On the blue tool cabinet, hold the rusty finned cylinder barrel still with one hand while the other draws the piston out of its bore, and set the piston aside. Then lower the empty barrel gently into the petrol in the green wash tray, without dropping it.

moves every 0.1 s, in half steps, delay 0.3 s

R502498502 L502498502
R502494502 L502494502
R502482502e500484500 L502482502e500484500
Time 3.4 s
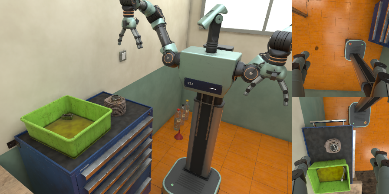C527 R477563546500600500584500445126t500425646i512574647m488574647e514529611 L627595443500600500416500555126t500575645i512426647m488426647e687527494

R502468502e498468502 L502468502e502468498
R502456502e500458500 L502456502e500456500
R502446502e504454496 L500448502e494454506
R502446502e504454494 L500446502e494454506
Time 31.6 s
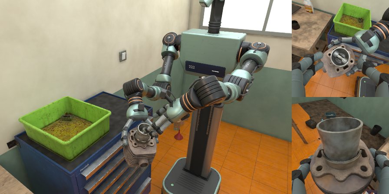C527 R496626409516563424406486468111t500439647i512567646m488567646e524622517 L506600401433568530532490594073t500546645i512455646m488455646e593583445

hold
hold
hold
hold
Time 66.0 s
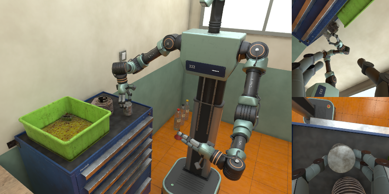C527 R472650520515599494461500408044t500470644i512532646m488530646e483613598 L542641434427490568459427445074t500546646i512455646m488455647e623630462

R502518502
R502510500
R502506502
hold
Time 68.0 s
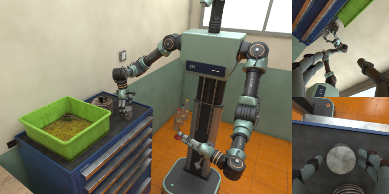C527 R472658520515599494461501408073t500454645i512545646m488545647e488618597 L542641434427490568459427445074t500546646i512455646m488455647e623630462

hold
R502496502
hold
hold
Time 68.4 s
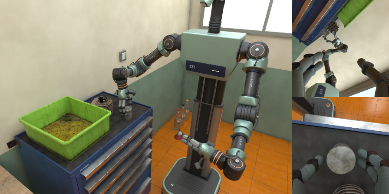C527 R472658520515599494461501408073t500454646i512545646m488545647e488618597 L542641434427490568459427445074t500546646i512455646m488455647e623630462

hold
hold
hold
hold
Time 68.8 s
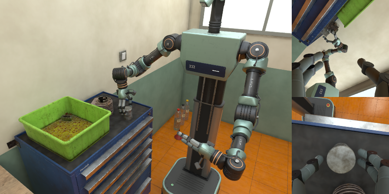C527 R472657520515599494461500408073t500454646i512545646m488545647e487617598 L542641434427490568459427445074t500546646i512455646m488455647e623630462

R502490502t500493500i500507500m500507500
R502478502t500485500i500515500m500515500
R500462504t500478500i500522500m500522500
R500450504t500480500i500523500m500523499
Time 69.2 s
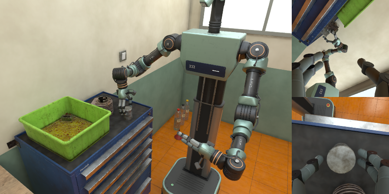C527 R472657520515599494461501408074t500454646i512545646m488545647e487617598 L542641434427490568459427445074t500546646i512455646m488455647e623630462

R500446504t500487500m500515499
R500446504t500492500
R500460502i500501500
R500472502
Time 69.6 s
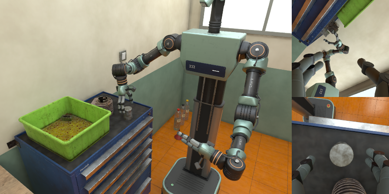C527 R472649521514599494461500408123t500430646i512571647m488570647e482610599 L542641434427489568459427445074t500546646i512455646m488455647e623630462

R494486504502500504500
R482496508502500510500
R464500514504496520500
R448502520506492532500
